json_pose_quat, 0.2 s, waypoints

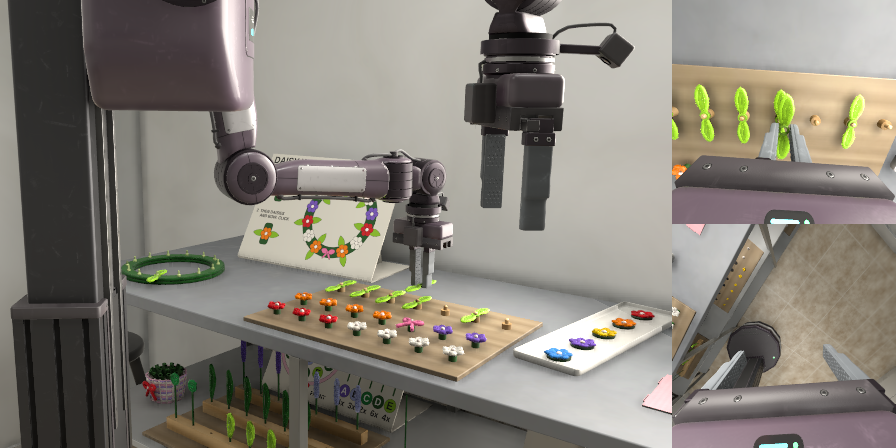R 393 -329 330, 0 0 -100, 0 -100 0, 110. L 455 365 68, 1 0 -100, 72 -69 0, 15. Base. Camera 176 -974 434, 8 98 -18, 100 -8 1
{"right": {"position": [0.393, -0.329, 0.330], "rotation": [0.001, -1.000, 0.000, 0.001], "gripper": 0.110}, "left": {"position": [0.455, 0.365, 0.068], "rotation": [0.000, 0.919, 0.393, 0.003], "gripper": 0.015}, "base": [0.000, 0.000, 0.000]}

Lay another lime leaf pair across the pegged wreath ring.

{"right": {"position": [0.393, -0.328, 0.331], "rotation": [0.000, -1.000, 0.000, 0.000]}, "left": {"position": [0.413, 0.402, 0.068], "rotation": [0.000, 0.923, 0.384, 0.003], "gripper": 0.008}}
